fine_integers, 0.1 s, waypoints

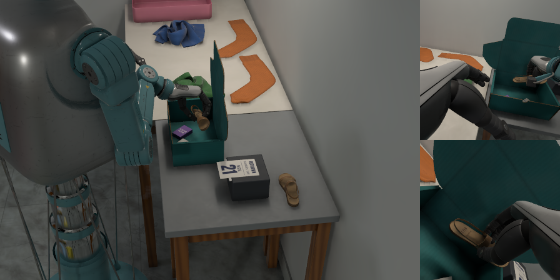R 440 -100 127, 24 -28 -93, 80 -48 35, 18, tips 14 26 124, 21 62 126, 4 58 123. L 361 143 199, -13 -73 -67, -99 17 0, 96, tips 15 12 123, 21 -106 124, 4 -106 125. Base. Camera -546 -1157 1119, 56 57 -60, 72 -70 0
43980,-10012,12690,24272,13399,1027,1823,1409,2634,12405,2092,6153,12555,406,5762,12342,36059,14259,19939,15551,-18456,6841,9600,1519,1200,12309,2119,-10572,12422,411,-10625,12529,0,0,0

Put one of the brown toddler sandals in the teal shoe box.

46706,-8296,3824,24579,12722,1395,382,1637,3846,12127,2017,4861,12109,405,5757,12345,36039,14172,19957,15556,-18491,6904,9600,1514,1192,12312,2123,-10561,12426,406,-10614,12531,46,-3,9
